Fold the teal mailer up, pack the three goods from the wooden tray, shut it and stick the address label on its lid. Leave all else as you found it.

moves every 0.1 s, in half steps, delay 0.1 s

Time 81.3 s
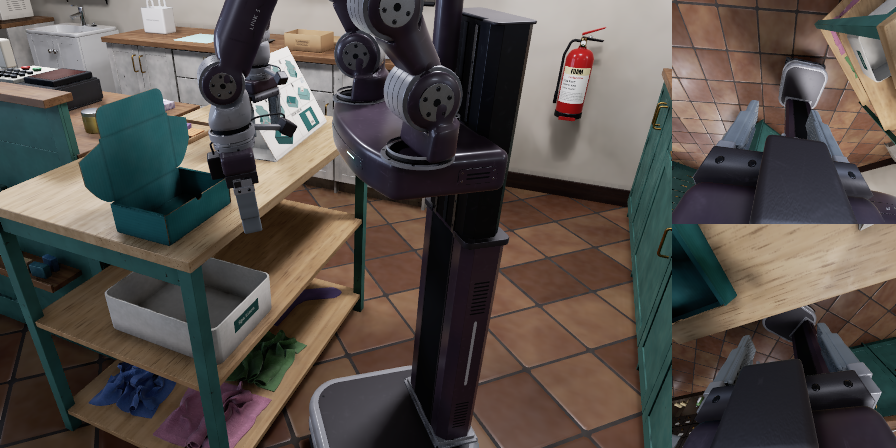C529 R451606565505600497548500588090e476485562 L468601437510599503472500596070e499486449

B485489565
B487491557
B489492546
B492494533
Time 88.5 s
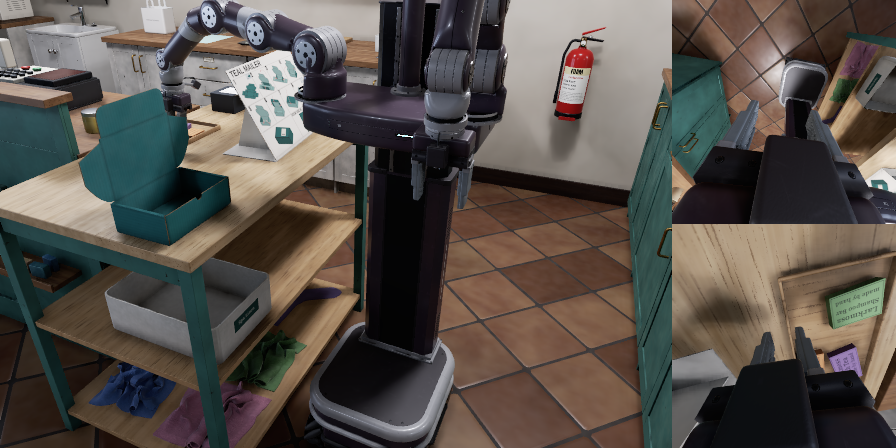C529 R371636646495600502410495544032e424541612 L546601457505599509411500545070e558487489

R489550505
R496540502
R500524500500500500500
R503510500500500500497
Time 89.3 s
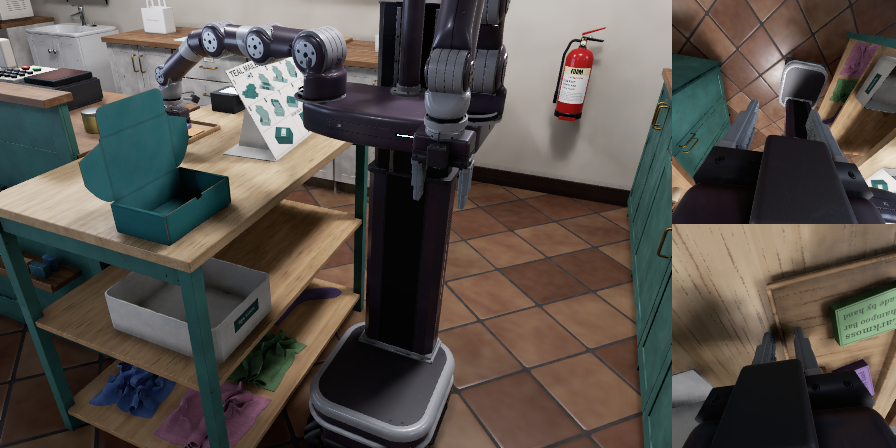C529 R369647647496600502411496546029e422557613 L546601457505599509410500545070e558487489

hold
hold
hold
hold
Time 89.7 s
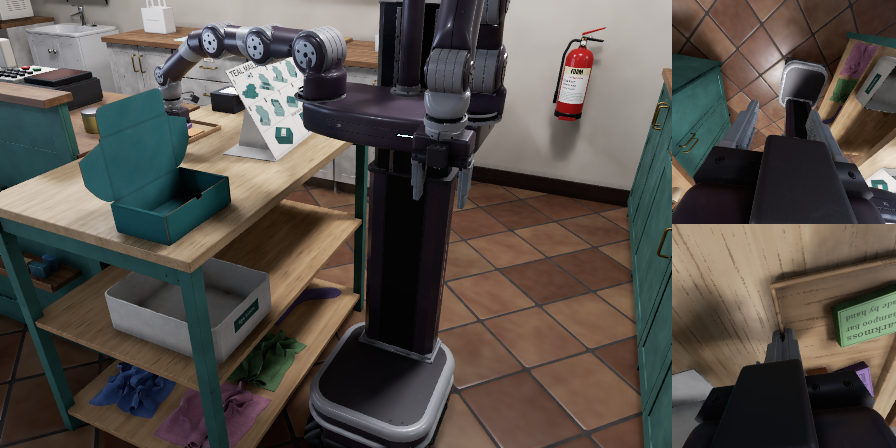C529 R369647647497600501411497546005e422557613 L545601457505599509410500545070e558487489

hold
R502496497
R502496490
R504496488
hold
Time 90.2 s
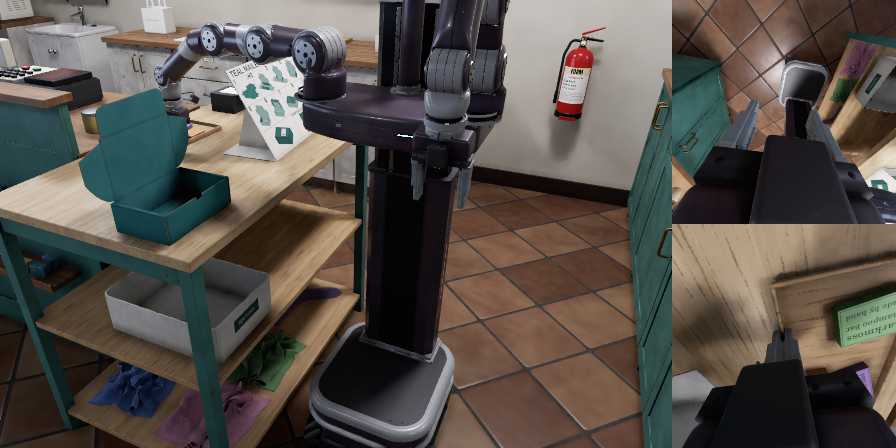C529 R369647646497600501411497546005e422556612 L545601457505599509410501545070e558487489

R501496498
hold
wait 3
R501496498
hold
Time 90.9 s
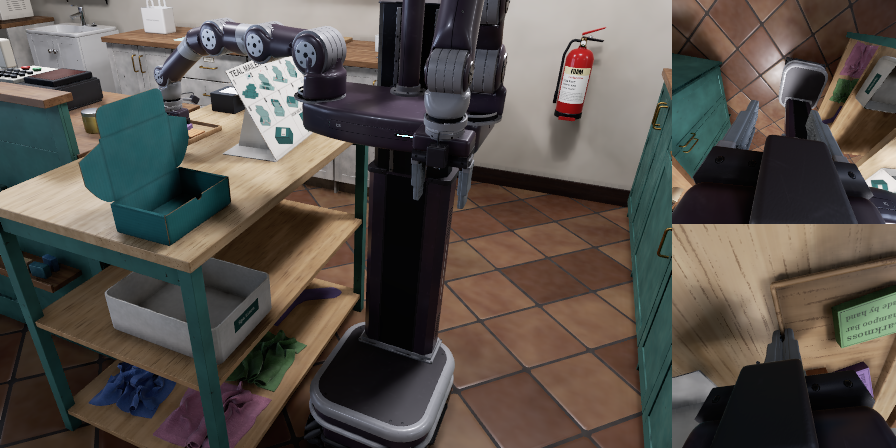C529 R369647645497600501411497546005e422554612 L545601457505599509410500545070e558487489

hold
hold
R502496490
R505494476
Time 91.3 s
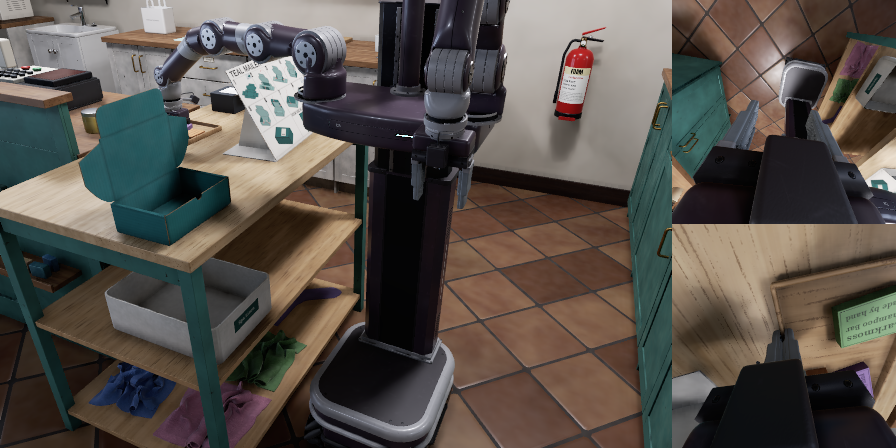C529 R369647645497600501411497546005e422554612 L545601457505599509410501545070e558487489

R507494463500500500500
R507494451500500497500
R510496441498500496500
R511494432498500496500
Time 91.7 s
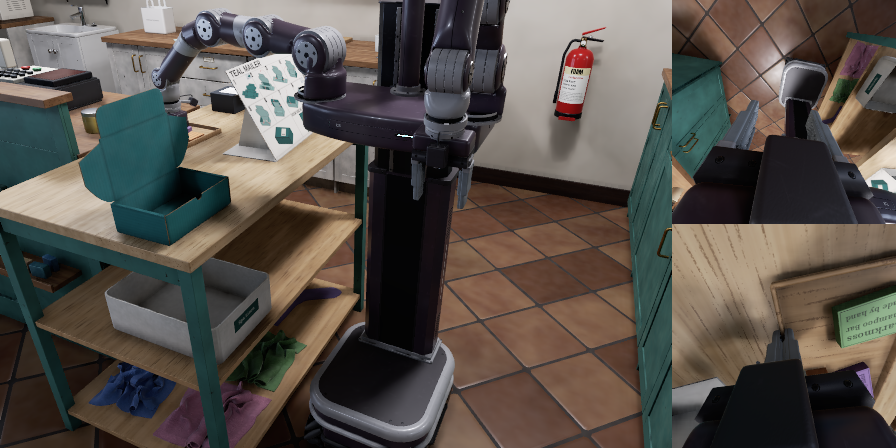C529 R371647634499600501411499546005e420546607 L545601457505599509410501545070e558487489

R514496422
R514496417
R514496417
R513496419
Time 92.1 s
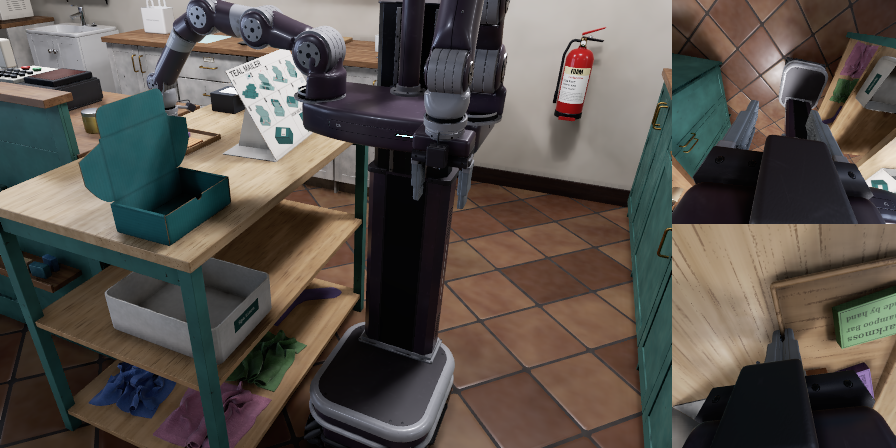C529 R373647620500600500411499546005e418540601 L545601457505599509410501545070e558487489

R515496420
R515496423
R512496430
R511496436
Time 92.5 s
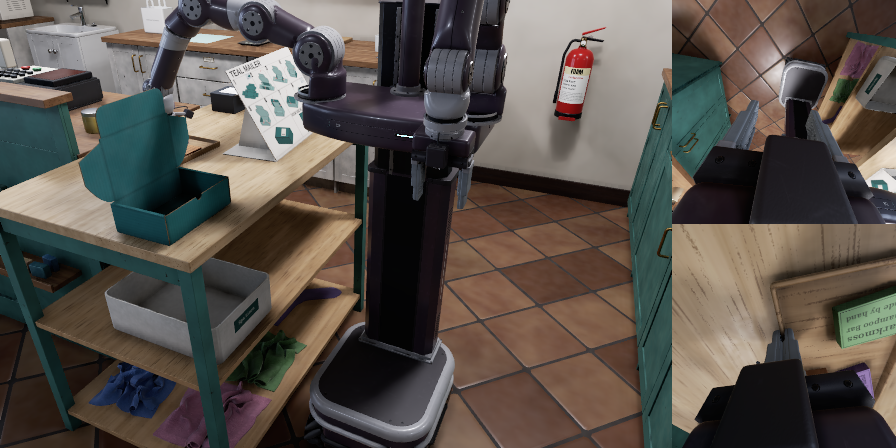C529 R376647601500600500411500546005e416533590 L545601457505599509411501545070e558487489

R511496446
R508496457
R506496467
R505496479
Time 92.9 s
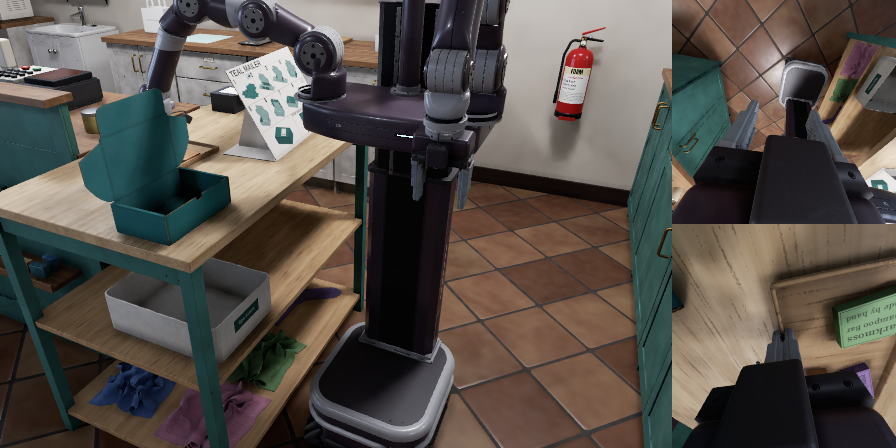C529 R378647592500600500411500546005e416531585 L545601457505599509410501545070e558487489

R505496489
hold
hold
R502498501
R502498501500500500522
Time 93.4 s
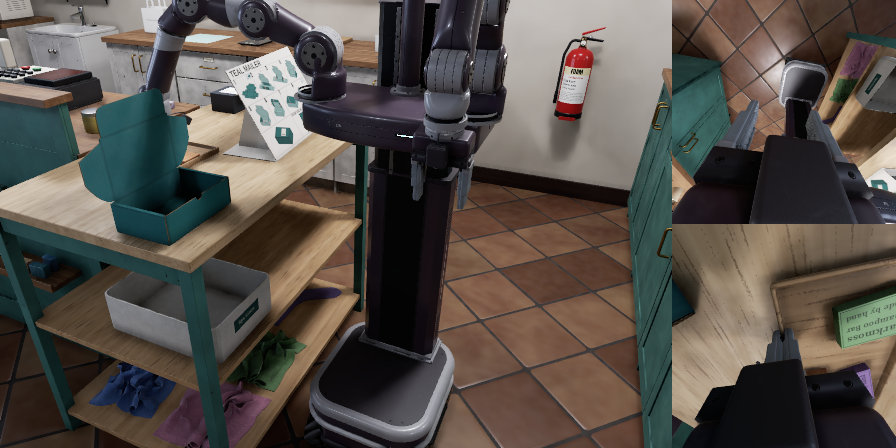C529 R378647590500600500411500546005e415530583 L545601457505599509410500545070e558487489

hold
hold
hold
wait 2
R502492501
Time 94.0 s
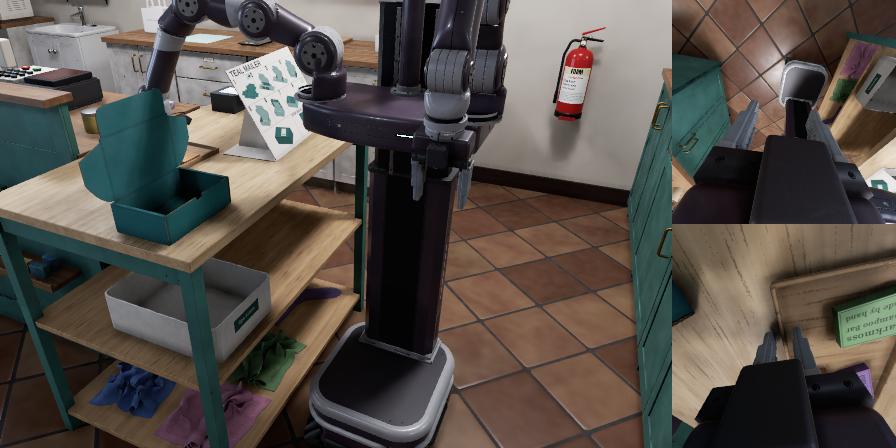C529 R378647590500600500411500546027e415530583 L545601457505599509410500545070e558487489

R499466502499502502500
R495442504499506502505
R491450506500518500500
R487472508500532500505
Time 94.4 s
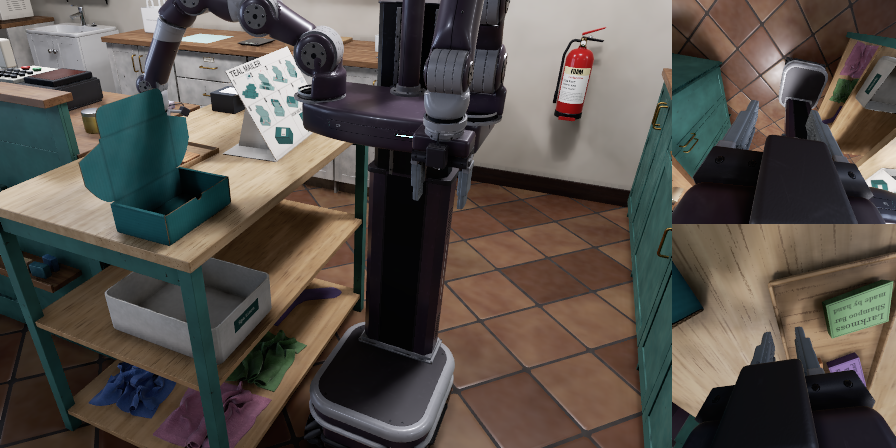C529 R377638590500600500414500552032e418524583 L546601457505599509410500545070e558487489

R481488509499538502500
R479494509499538502505
R480494511499536502500
R481492509499536502505
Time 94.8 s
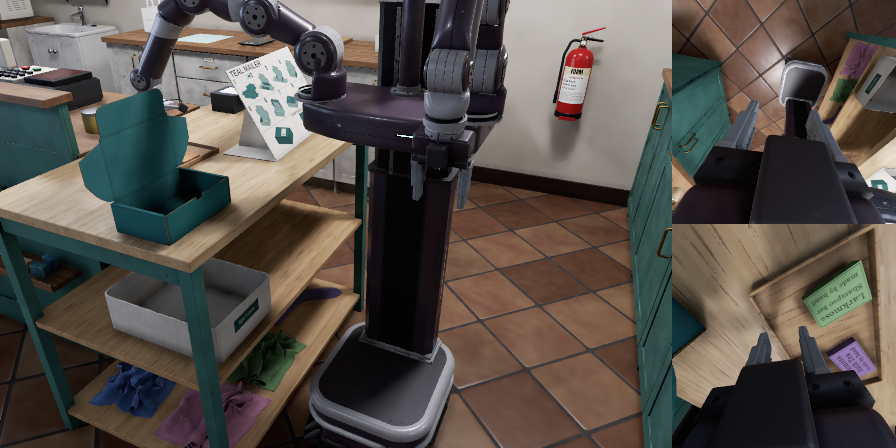C529 R372637592499600500430499571042e417525583 L545601457505599509411501545070e558487489

R481492509499538502500
R480492511499538502504
R479492509499536502500
R479494509499536502505
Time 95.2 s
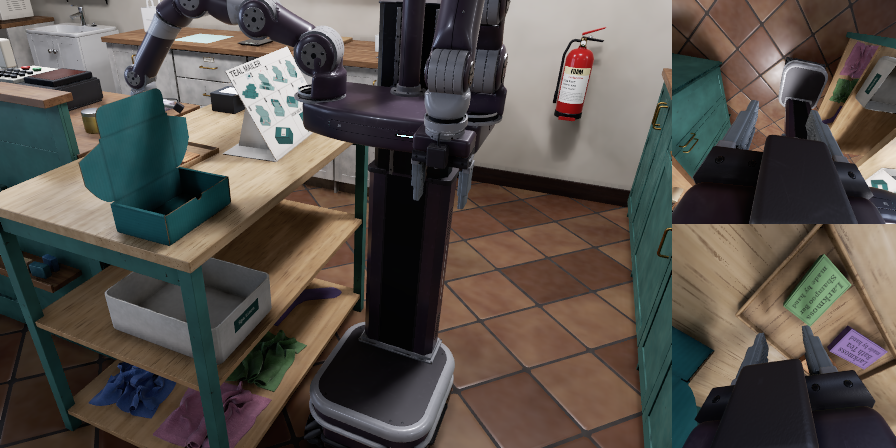C529 R367636594498600499455500589051e416528584 L545601457505599509410500545070e558487489

R480492511499538502500
R480492511499538502505
R480492511500538503500
R480492511500536503505
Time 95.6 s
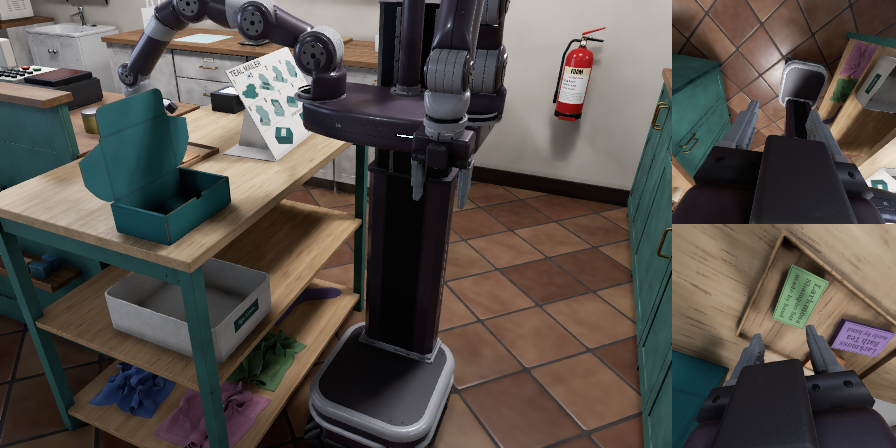C529 R362634596497600500482500598061e415531585 L545601457505599509410500545070e558487489

R480494511499536502500
R480492511499538502505
R480492511499538502500
R479492509499536502505
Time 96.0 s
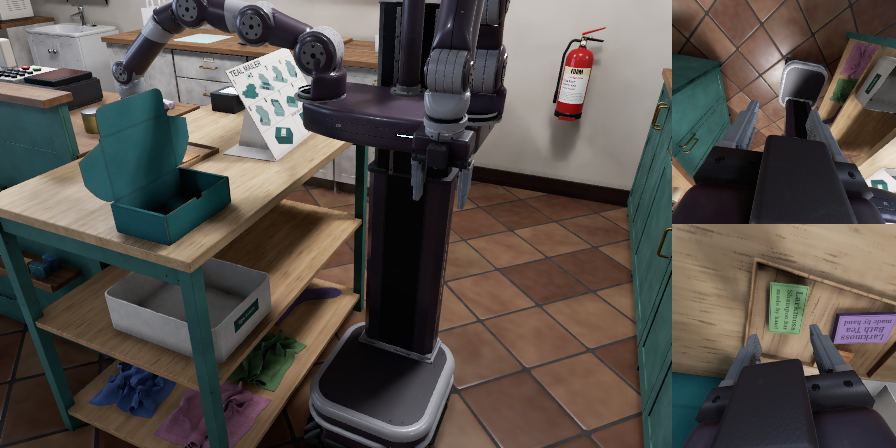C529 R358633598497600500507500600071e414533586 L545601457505599509410500545070e558487489

R481494509499536502500
R481494509500534503500
R489496505500522503500
R499496502
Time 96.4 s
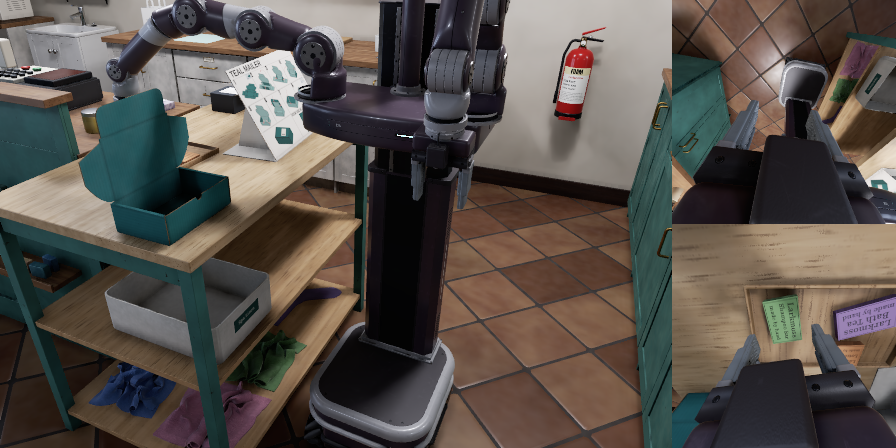C529 R353633600496600501533500594076e413538586 L545601457505599509410500545070e558487489

hold
hold
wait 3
R504500501
hold
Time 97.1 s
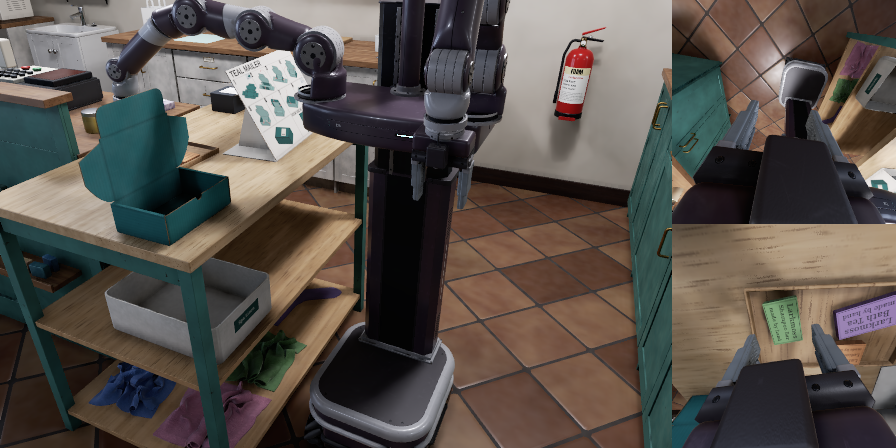C529 R353633600495600501533500594076e413538586 L545601457505599509410500545070e558487489

hold
R502496501
hold
R500512500500498500497
R497538500500496500500
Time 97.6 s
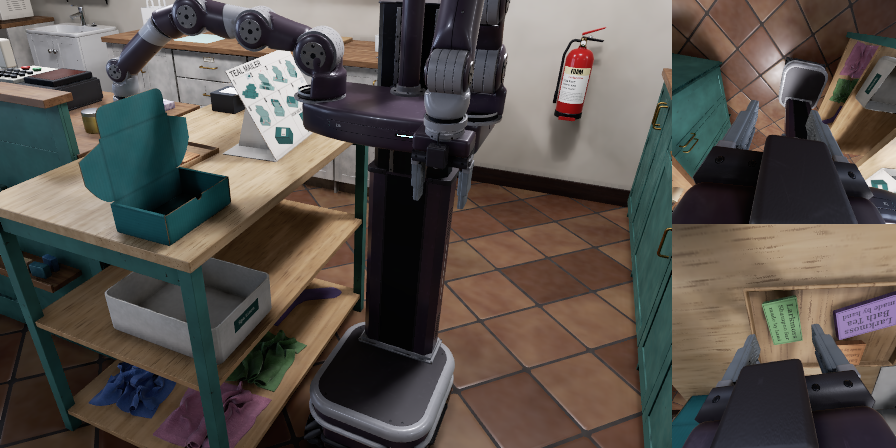C529 R353633600495600501533500594076e413538586 L545601457505599509410500545070e558487489

R497554500500496500500
R499554502
R502542501
R503526500
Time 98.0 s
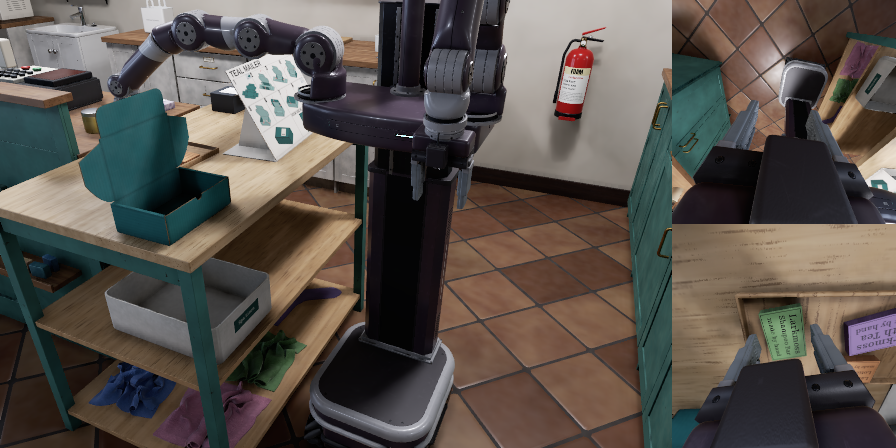C529 R353645600496600501531500595073e411549586 L545601457505599509411500545070e558487489

R503512500
hold
hold
R503498502500500500483
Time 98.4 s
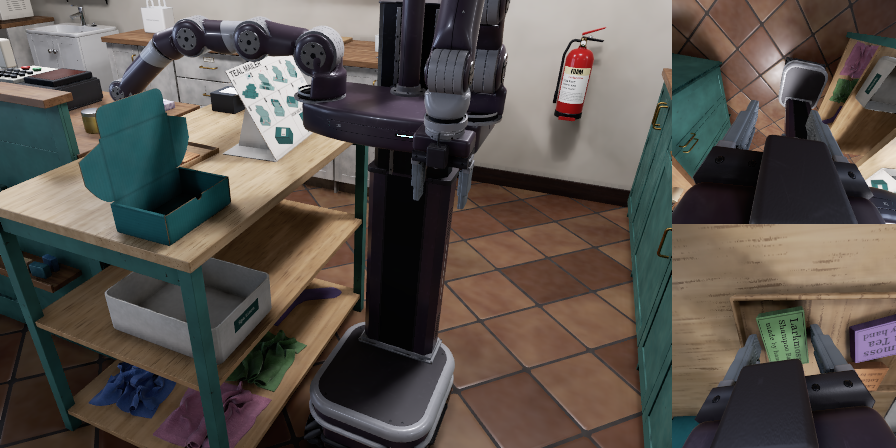C529 R353647600496600501531500595073e411550586 L545601457505599509410500545070e558487489

hold
R503498500
R503498500500500500497
hold
R503498500500500500496
R503498500500500500490
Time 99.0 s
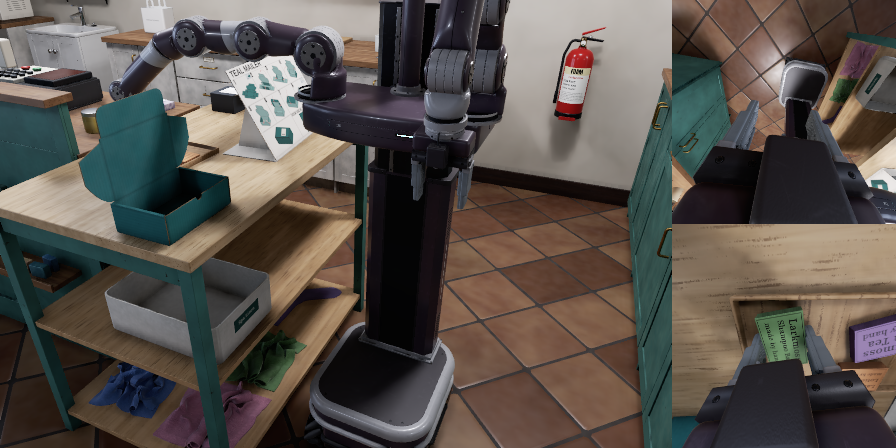C529 R353647600496600501531500595056e411550586 L545601457505599509410500545070e558487489

hold
hold
hold
R508462503
R519430504
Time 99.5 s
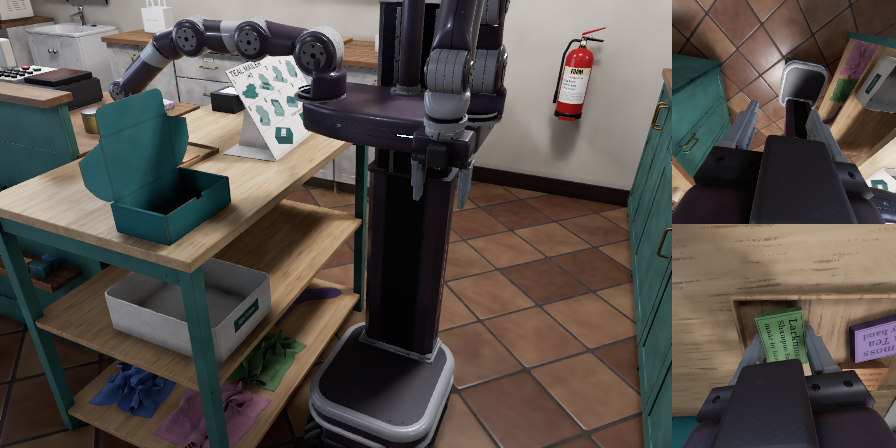C529 R353646600496600501531500595055e411550586 L545601457505599509410500545070e558487489

R551430511
R588454518
R604468522498502499500
R609476523
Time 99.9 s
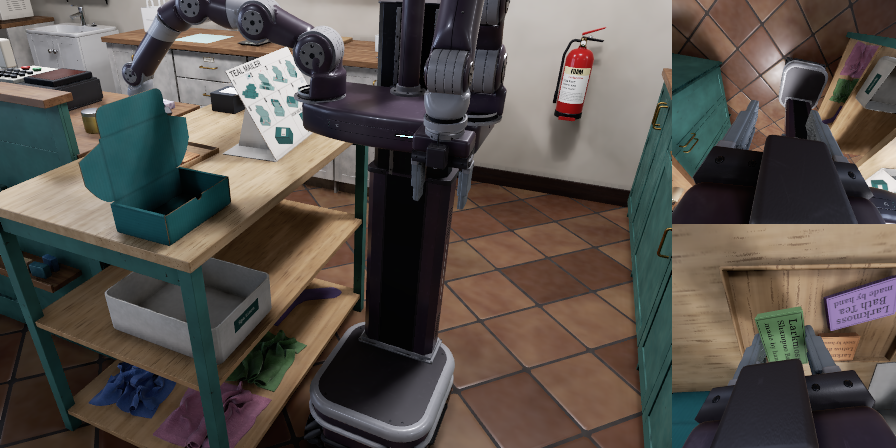C529 R368634603495600501531501595055e418527589 L546601457505599509410500545070e558487489

R608478520500502497500
R609478516501502498500
R610480504500504497500
R611480492499504494500e534446507 Le498500499
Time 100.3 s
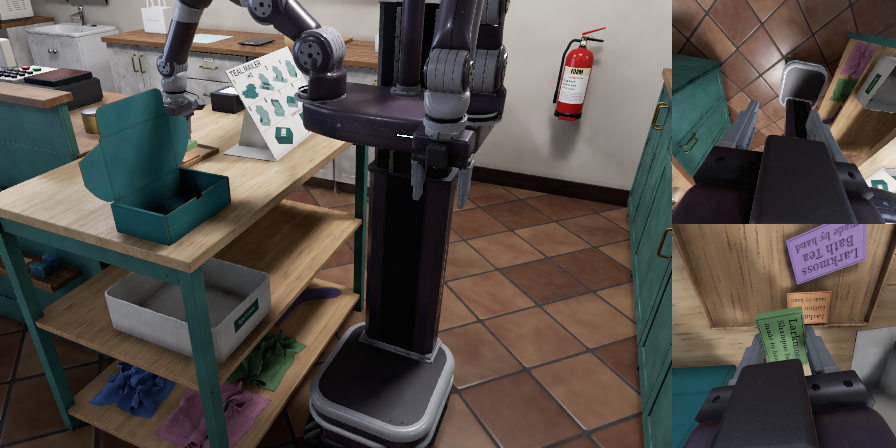C529 R388631606495600501533501595055e425516592 L545601457505599509410501545070e558487489

R608482476499502492500
R605484462496502488500
R602484452496502488500
R599484447496502488500
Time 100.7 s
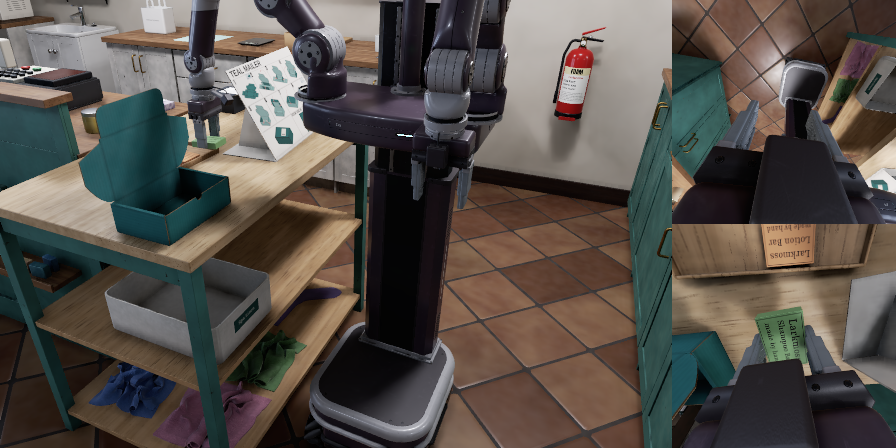C529 R410627601501600500535500594055e433506592 L545601457505599509410501545070e558487488

R596484440495502489500
R588486435495502489500
R559488419496502492500
R526490404498502496500
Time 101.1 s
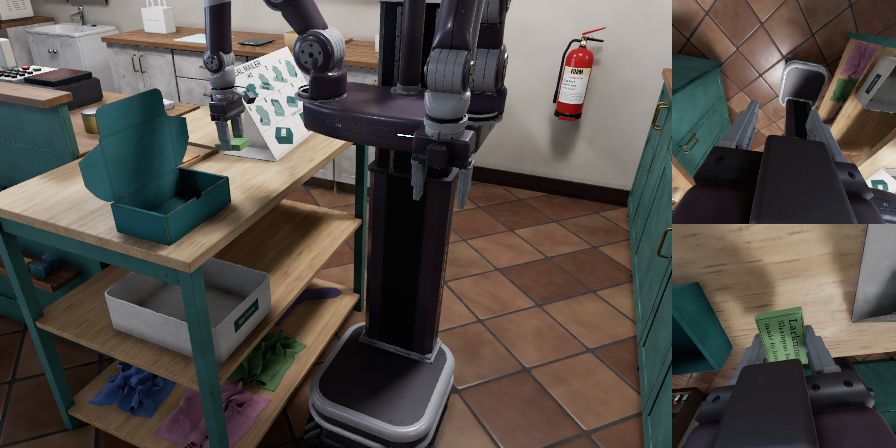C529 R429624588508600497536500593055e438499586 L546601457505599509411501545070e558487489

R490494400499502502500
R463496400501502506500
R449496403500502507500
R445496405500502507500
